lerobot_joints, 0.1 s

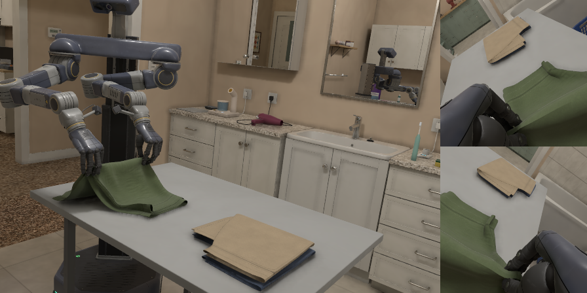R joints 17 74 -82 66 79 -53 1, 586 33 923, -10 8 -99, 68 74 0, 2, tips 16 34 124, 22 51 126, 5 52 125, -13 47 122, -28 49 109. L joints -82 77 102 119 -73 -48 11, 431 173 921, 9 -8 -99, -68 -74 1, 4, tips 16 -31 125, 21 -50 126, 3 -50 125, -12 -45 121, -28 -49 109. Torso joints 586. Base. Camera 1862 304 1326, -97 9 -22, 7 99 9
{"right_j1.pos": 16.9, "right_j2.pos": 73.8, "right_j3.pos": -81.9, "right_j4.pos": 65.9, "right_j5.pos": 78.8, "right_j6.pos": -53.5, "right_j7.pos": 0.5, "right_grip.pos": 3, "right_thumb_x.pos": 15.8, "right_thumb_y.pos": 34.3, "right_thumb_z.pos": 123.5, "right_index_x.pos": 21.8, "right_index_y.pos": 51.2, "right_index_z.pos": 126.0, "right_middle_x.pos": 4.9, "right_middle_y.pos": 52.4, "right_middle_z.pos": 124.6, "right_ring_x.pos": -12.9, "right_ring_y.pos": 46.9, "right_ring_z.pos": 122.0, "right_little_x.pos": -28.0, "right_little_y.pos": 48.8, "right_little_z.pos": 109.2, "left_j1.pos": -82.2, "left_j2.pos": 77.3, "left_j3.pos": 102.4, "left_j4.pos": 118.6, "left_j5.pos": -72.6, "left_j6.pos": -48.1, "left_j7.pos": 11.3, "left_grip.pos": 4, "left_thumb_x.pos": 15.9, "left_thumb_y.pos": -31.0, "left_thumb_z.pos": 124.9, "left_index_x.pos": 21.3, "left_index_y.pos": -50.5, "left_index_z.pos": 125.7, "left_middle_x.pos": 3.0, "left_middle_y.pos": -49.8, "left_middle_z.pos": 124.7, "left_ring_x.pos": -12.0, "left_ring_y.pos": -45.3, "left_ring_z.pos": 121.2, "left_little_x.pos": -27.9, "left_little_y.pos": -48.7, "left_little_z.pos": 109.3, "t1.pos": 585.6, "forward.pos": 0.0, "left.pos": 0.0, "turn_left.pos": 0.0}

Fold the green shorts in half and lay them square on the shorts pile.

{"right_j1.pos": 17.0, "right_j2.pos": 75.6, "right_j3.pos": -81.3, "right_j4.pos": 66.6, "right_j5.pos": 79.9, "right_j6.pos": -55.0, "right_j7.pos": 1.2, "right_grip.pos": 0, "right_thumb_x.pos": 20.5, "right_thumb_y.pos": 73.5, "right_thumb_z.pos": 102.9, "right_index_x.pos": 17.9, "right_index_y.pos": 24.7, "right_index_z.pos": 112.5, "right_middle_x.pos": 4.4, "right_middle_y.pos": 42.4, "right_middle_z.pos": 119.4, "right_ring_x.pos": -12.9, "right_ring_y.pos": 46.8, "right_ring_z.pos": 122.0, "right_little_x.pos": -28.0, "right_little_y.pos": 48.8, "right_little_z.pos": 109.2, "left_j1.pos": -81.9, "left_j2.pos": 79.4, "left_j3.pos": 99.9, "left_j4.pos": 119.6, "left_j5.pos": -75.2, "left_j6.pos": -49.5, "left_j7.pos": 10.5, "left_grip.pos": 0, "left_thumb_x.pos": 21.3, "left_thumb_y.pos": -75.9, "left_thumb_z.pos": 101.9, "left_index_x.pos": 18.1, "left_index_y.pos": -25.3, "left_index_z.pos": 112.9, "left_middle_x.pos": 4.8, "left_middle_y.pos": -39.2, "left_middle_z.pos": 118.8, "left_ring_x.pos": -11.2, "left_ring_y.pos": -41.5, "left_ring_z.pos": 119.2, "left_little_x.pos": -27.8, "left_little_y.pos": -49.4, "left_little_z.pos": 109.3, "t1.pos": 585.2, "forward.pos": -0.2, "left.pos": 0.0, "turn_left.pos": 0.0}
